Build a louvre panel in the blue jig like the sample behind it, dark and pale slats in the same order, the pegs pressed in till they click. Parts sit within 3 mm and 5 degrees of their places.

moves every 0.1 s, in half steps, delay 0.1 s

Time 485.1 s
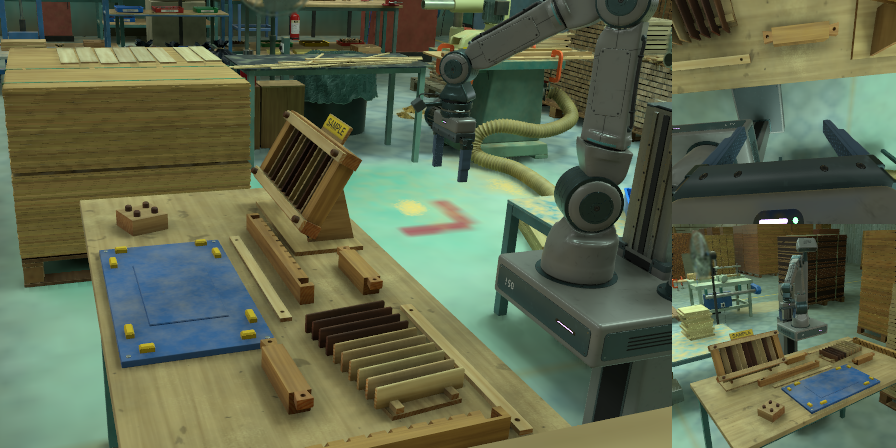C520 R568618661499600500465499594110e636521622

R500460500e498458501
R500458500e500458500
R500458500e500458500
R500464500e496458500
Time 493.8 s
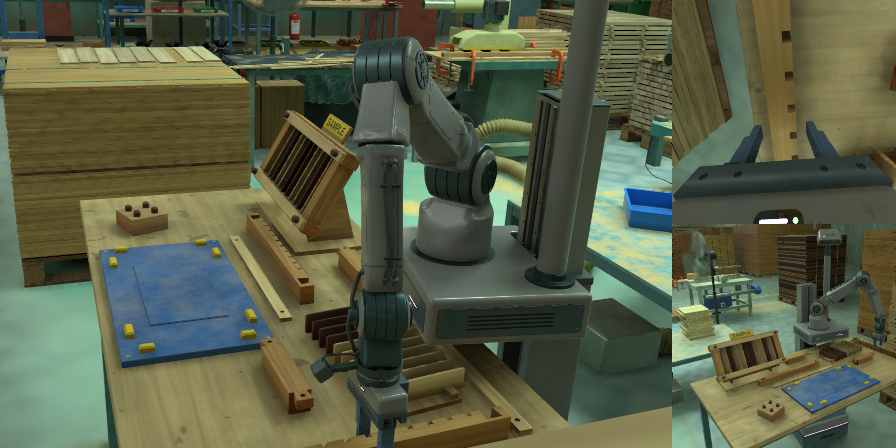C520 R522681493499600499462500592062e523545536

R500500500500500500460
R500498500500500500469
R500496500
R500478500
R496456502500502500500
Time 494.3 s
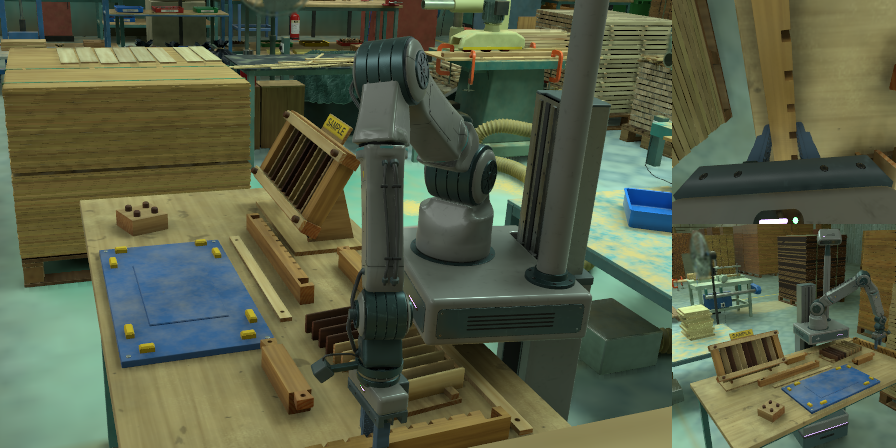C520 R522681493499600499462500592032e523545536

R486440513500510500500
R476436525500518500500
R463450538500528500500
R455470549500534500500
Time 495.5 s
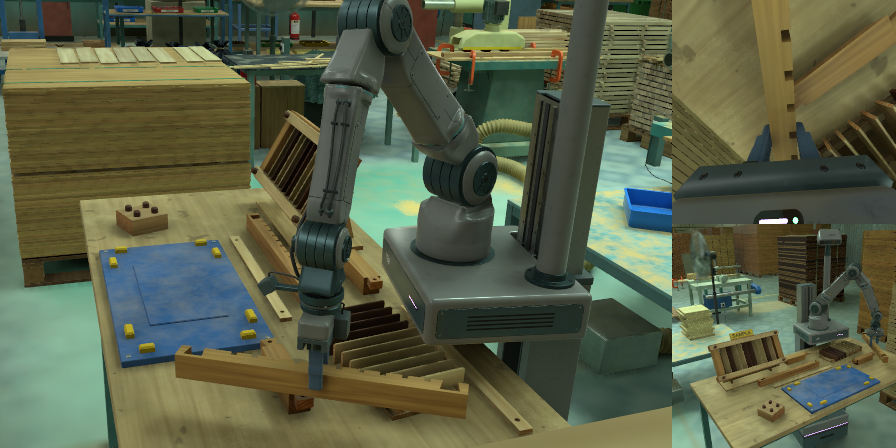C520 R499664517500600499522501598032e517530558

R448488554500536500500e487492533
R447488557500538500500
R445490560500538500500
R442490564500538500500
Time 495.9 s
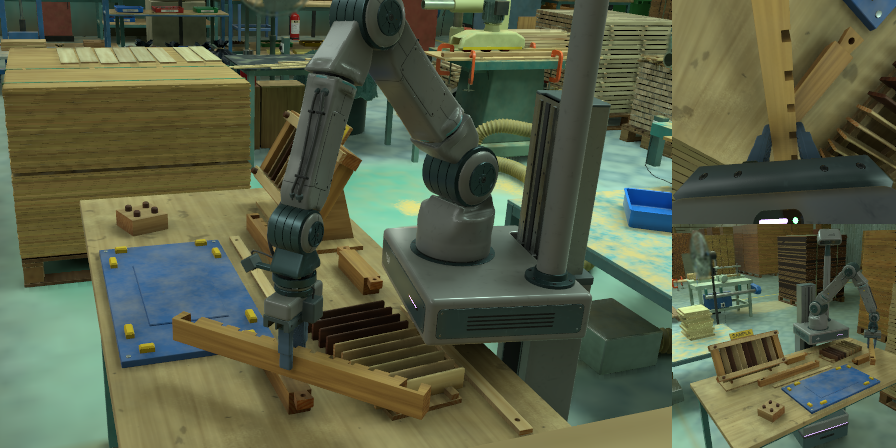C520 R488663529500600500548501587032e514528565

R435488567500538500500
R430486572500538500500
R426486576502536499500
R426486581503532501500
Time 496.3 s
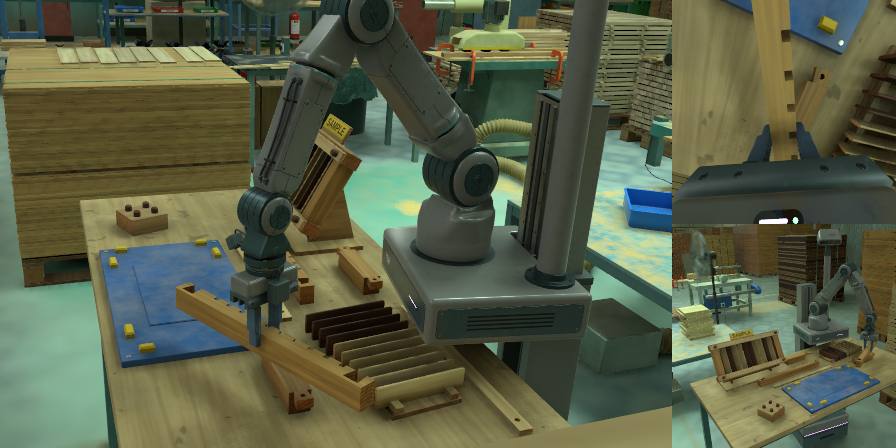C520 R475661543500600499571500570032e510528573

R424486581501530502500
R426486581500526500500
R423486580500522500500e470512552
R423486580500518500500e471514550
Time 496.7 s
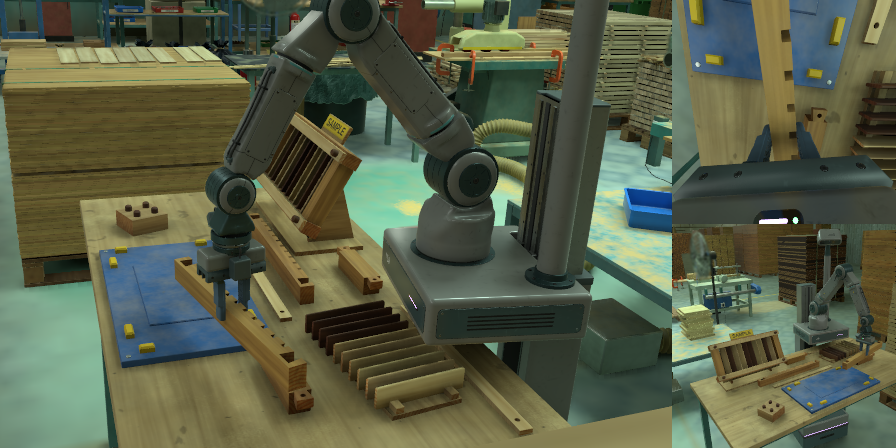C520 R459658560500600500585500553032e505529582

R424486581501514502500
R424486581501512502500
R423486580500508500500
R423486580500504500500
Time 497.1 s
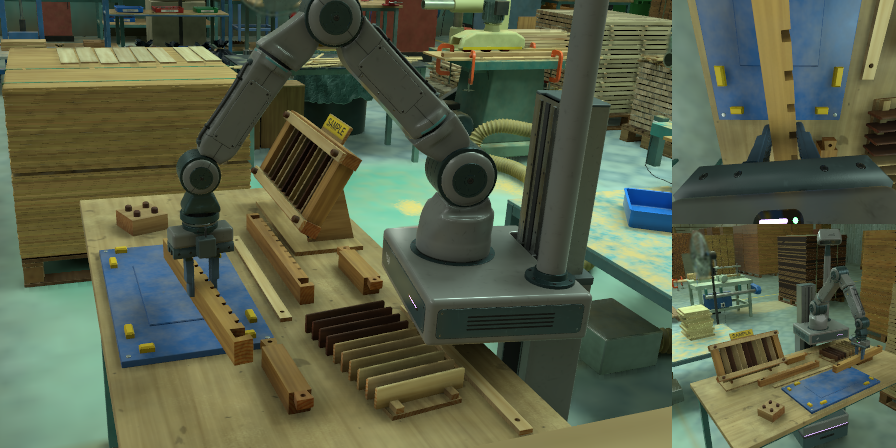C520 R442656577500600500590500543032e498532592

R424486581501504502500
R424486581
R423486580500504500500
R425490579
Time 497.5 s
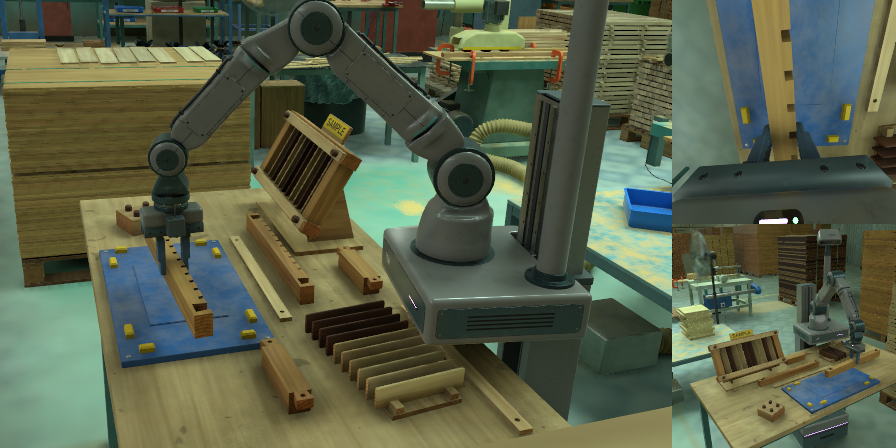C520 R426653594500600500592500540032e492538601

R435502567
R448518554501502502500
R467532534
R486538516e481532516
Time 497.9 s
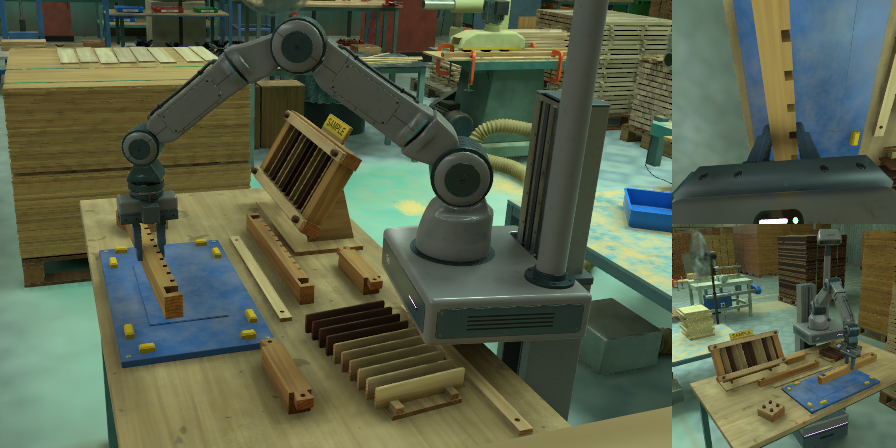C520 R412654608500600500592500539032e485547608

R497526504
hold
hold
hold
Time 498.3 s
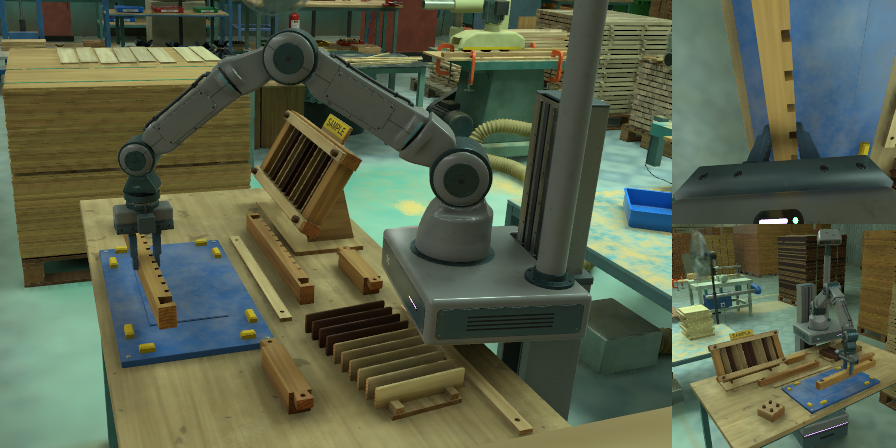C520 R410660610500600500592500538032e482552610

R486500516498502501500
R471506532
R457514550501504502500
R450522553501504502500
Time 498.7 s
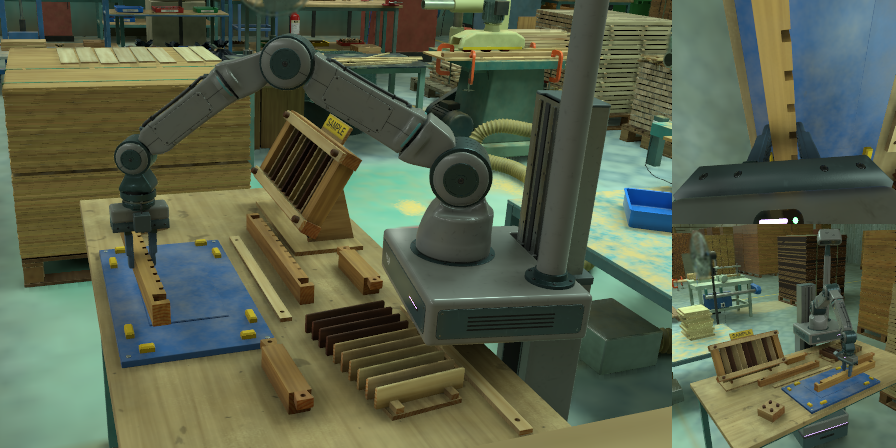C520 R406661615500600499593500538032e481554612

R462534541501504502500
R481546520
R494544505
R500536500
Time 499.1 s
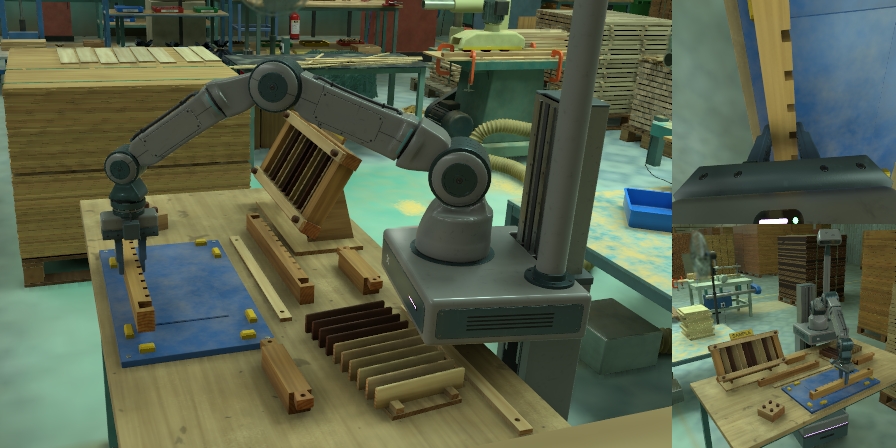C520 R399669622499600500594501535032e476566615

R500526500
R502518499
R499512498
R499512498
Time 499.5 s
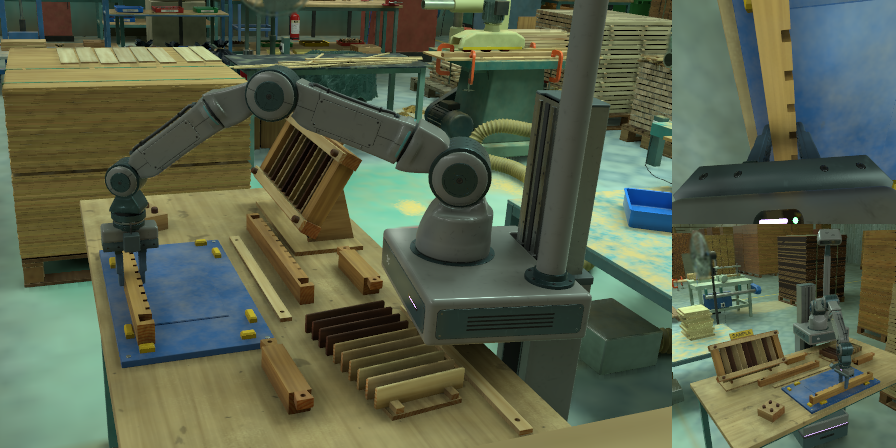C520 R399675622499600500594501535032e474570615

hold
R499500498
hold
hold
R500500500500500500530
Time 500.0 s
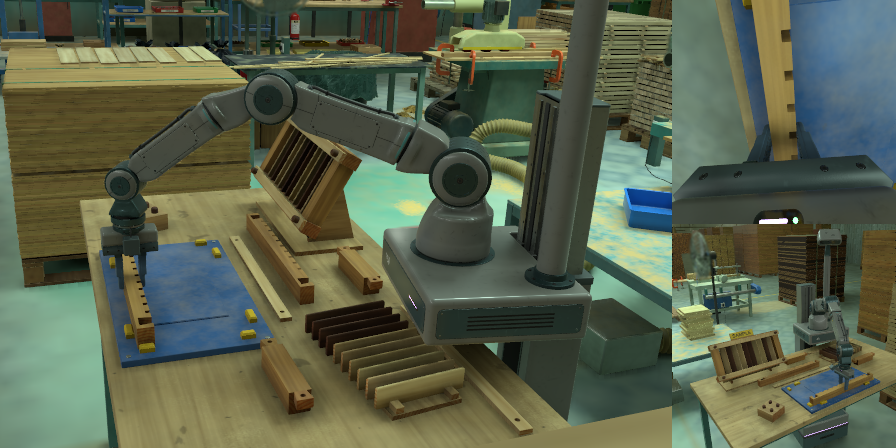C520 R399676622499600500594501535032e474572615

hold
hold
hold
R500490500
R500472500
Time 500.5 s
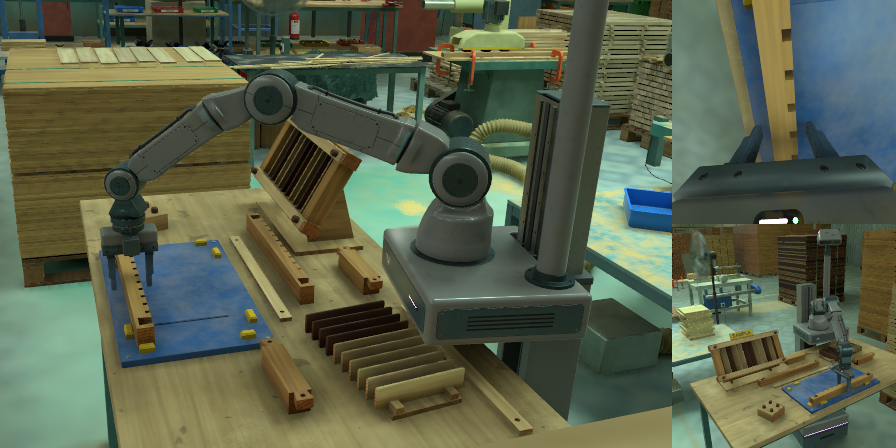C520 R399676622499600500594501535062e474572615

R506450504500504500500
R518432509503510501500
R534432519505518502500
R552446526507526501500
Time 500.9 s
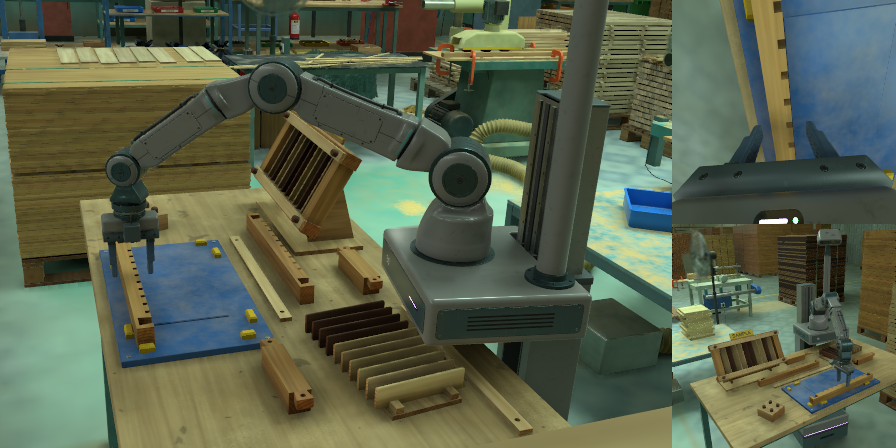C520 R400667623499600501595501532062e477564615

R565464533509532500500
R568472536509534500500
R571476537509536500500
R571476537511536499500
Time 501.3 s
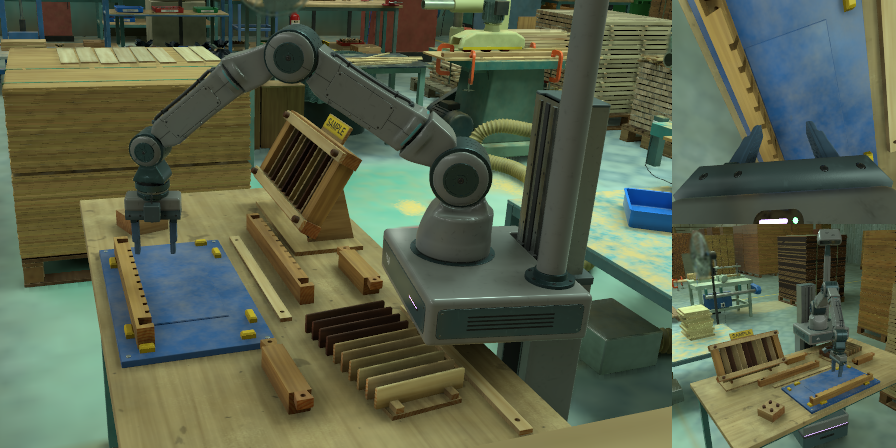C520 R413658629498600507599501511062e484549613

R571476537511536499500e534452488
R572476534510536497500
R573476536510536497500
R573476536509536496500
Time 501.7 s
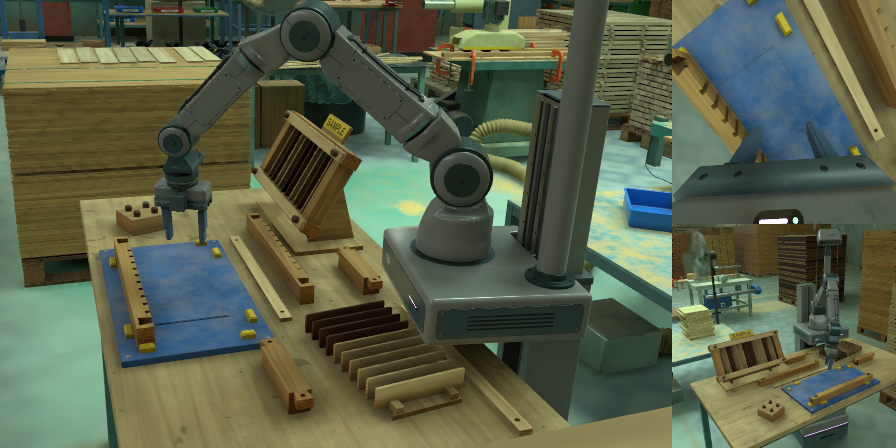C520 R428653637501599514599501485062e491539610

R570476535509536496500
R571476537511536495500
R569484531509534496500
R562500528506530495500
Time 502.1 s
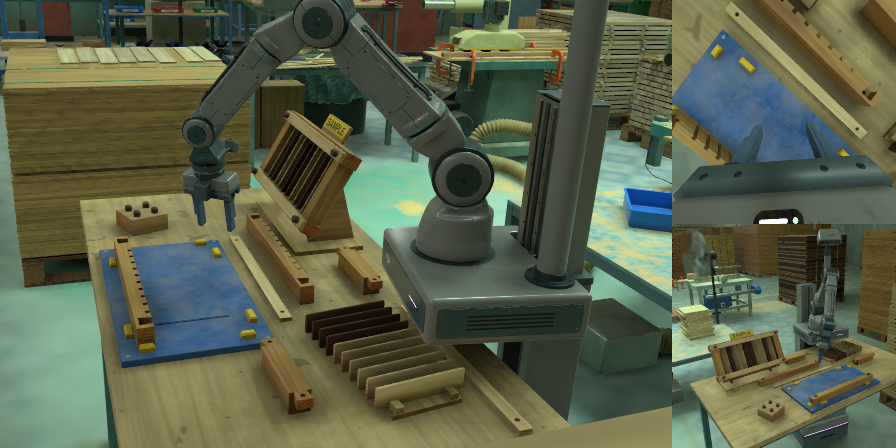C520 R443649644508598519591500459062e497532607

R546518522505522496500
R527536514505514496500
R512534505
R503518501
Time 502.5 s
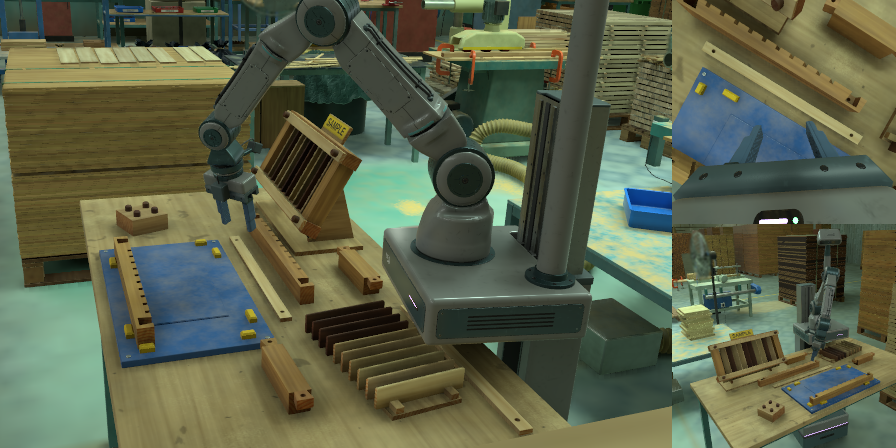C520 R453652649514597521583500444062e497532606

hold
hold
R499500498
hold
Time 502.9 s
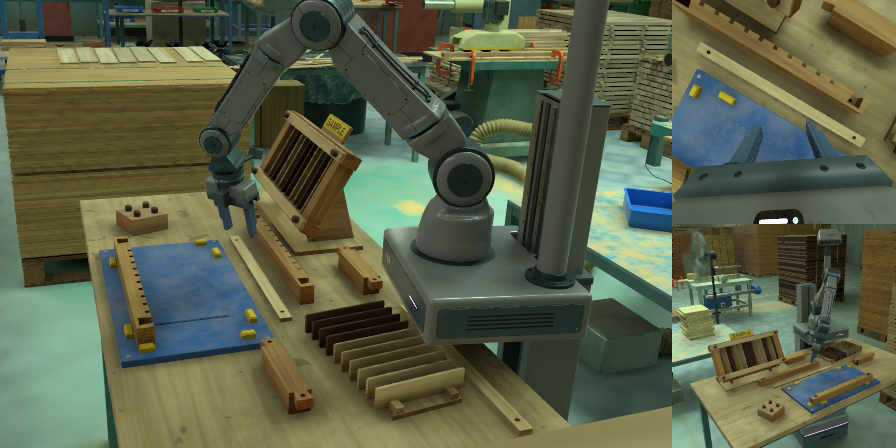C520 R454654649515597521583500444062e496533606

B499500500
B494500500
B483500500
B471500501
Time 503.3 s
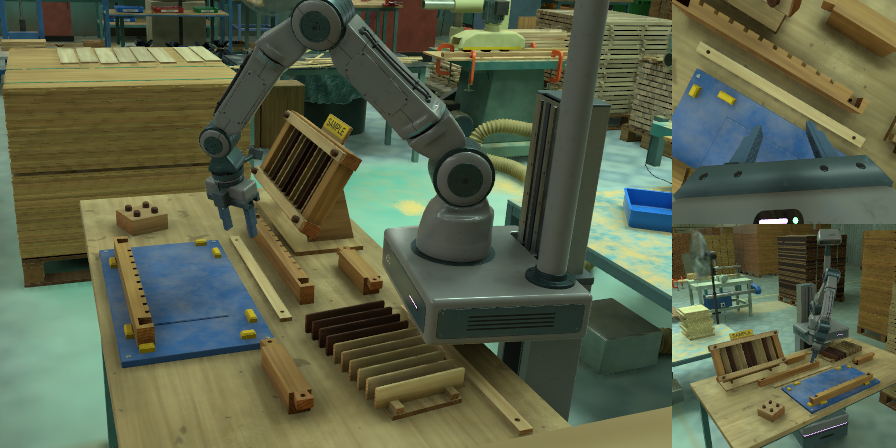C520 R454654649515597521583500444062e497533606

B459500501
B449500501
B442500501
B437500501
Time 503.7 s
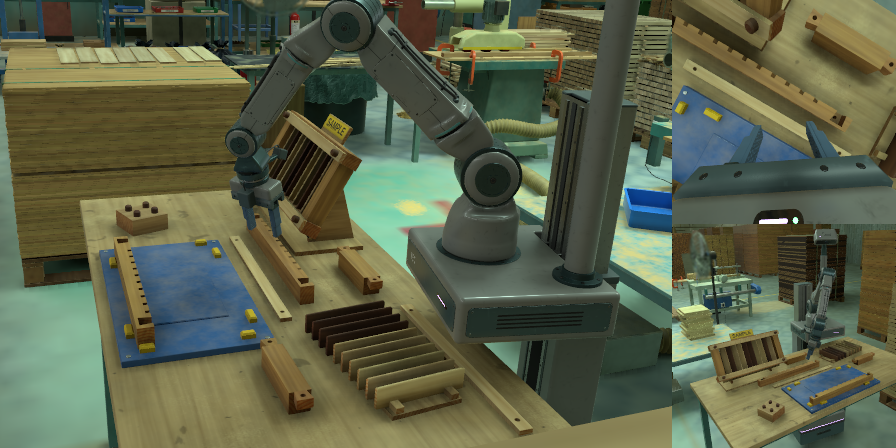C520 R470654652515597521583500444062e512534608

B433500501
B432500501
B435500501
B439500501
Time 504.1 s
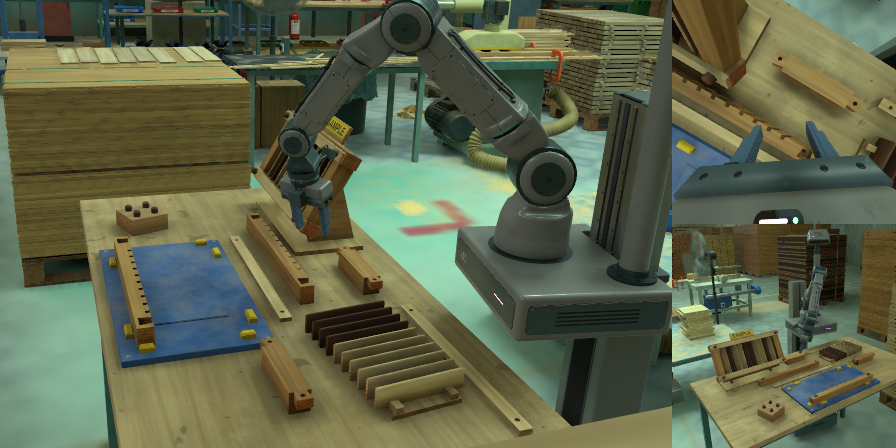C520 R497654656515597521583500444062e540534613

B446500501
B454500501
B464500501
B476500500
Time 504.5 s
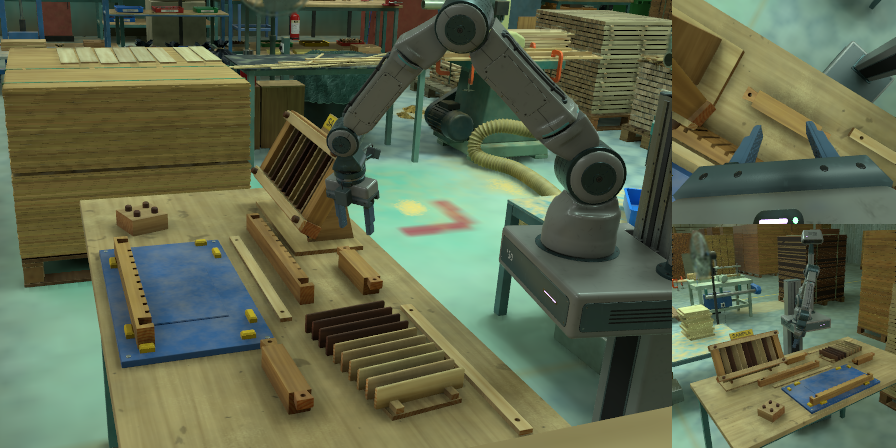C520 R520654660514597521583500444062e563533617

B488500500
B497500502
B501500506
B501500512
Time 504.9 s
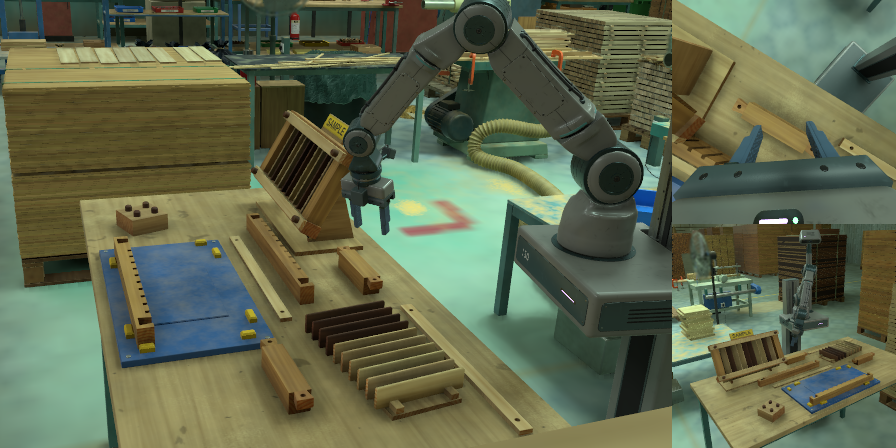C520 R526654661514597521583500445062e569533618

B500500519
B500500526
B500500531
R499500498 B500500537
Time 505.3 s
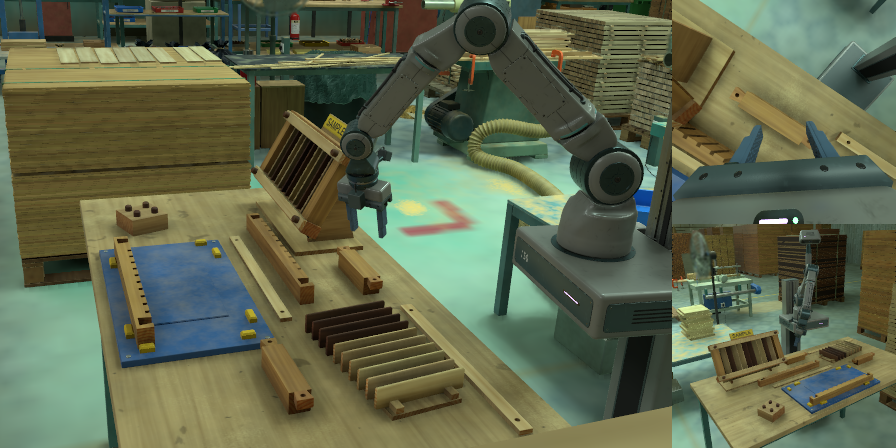C520 R524654655514597522586500449062e569533614

B499500542
B500500548
B500500552
B500500557
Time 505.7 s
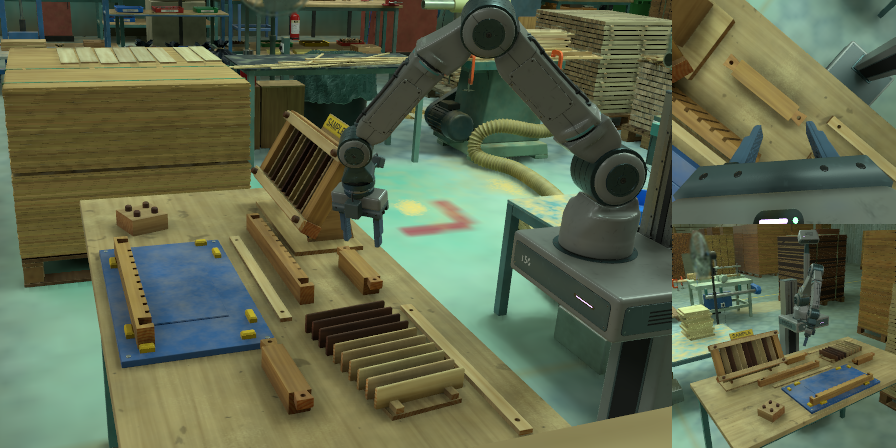C520 R521654639511597524591500459062e570533604

B500500562
R502500499 B500500566
B500500570
R499500498 B500500574
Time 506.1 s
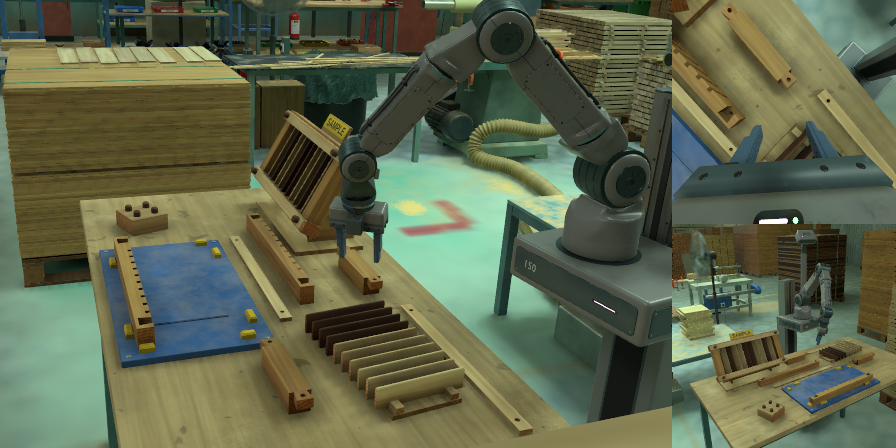C520 R519654615506597525597500476062e574533590

B500500578
B500500581
B500500583
B500500585
